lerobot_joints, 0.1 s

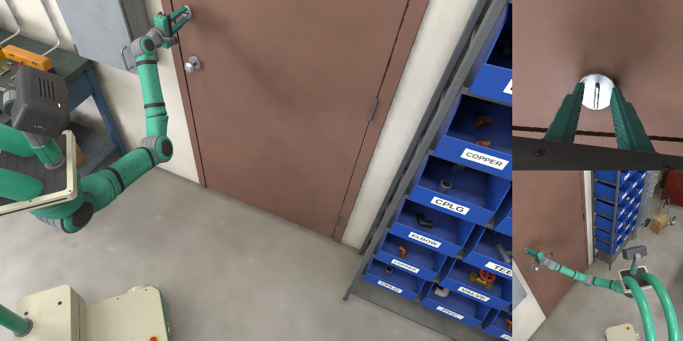R joints -47 62 -25 81 -16 -57 125, 569 786 1319, 71 71 0, -4 4 -100, 36. Camera 390 -704 2091, 20 60 -78, 95 -32 -1
{"j1.pos": -46.8, "j2.pos": 61.9, "j3.pos": -25.2, "j4.pos": 81.0, "j5.pos": -15.9, "j6.pos": -57.1, "j7.pos": 125.0, "grip.pos": 28}

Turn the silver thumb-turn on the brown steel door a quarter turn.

{"j1.pos": -46.6, "j2.pos": 60.6, "j3.pos": -25.3, "j4.pos": 84.5, "j5.pos": -16.0, "j6.pos": -59.2, "j7.pos": 124.4, "grip.pos": 48}
